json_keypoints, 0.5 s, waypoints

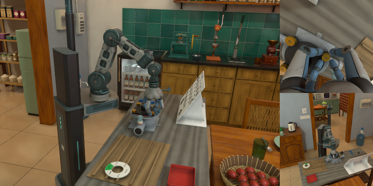R 206 -393 117, 0 0 -100, -92 -40 0, 35, tips 0 -28 157, 27 0 157, 0 27 157, -27 0 157. Base. Camera -636 -1403 705, 56 76 -34, 81 -58 3
{"arm": {"points": [205.1, -393.2, 237.1, 230.9, -381.8, 117.2, 180.2, -404.1, 117.0], "thumb": [0.0, -27.5, 156.7], "index": [26.8, 0.0, 156.7], "middle": [0.0, 26.9, 156.9], "ring": [-27.4, 0.0, 157.1]}, "base": [0.0, 0.0, 0.000]}

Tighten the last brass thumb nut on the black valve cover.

{"arm": {"points": [205.8, -393.1, 236.6, 204.4, -363.1, 116.8, 206.8, -422.1, 116.5], "thumb": [0.0, -29.0, 157.2], "index": [28.1, 0.0, 157.5], "middle": [0.0, 28.6, 156.9], "ring": [-29.0, 0.0, 157.1]}, "base": [0.1, 0.0, 0.001]}
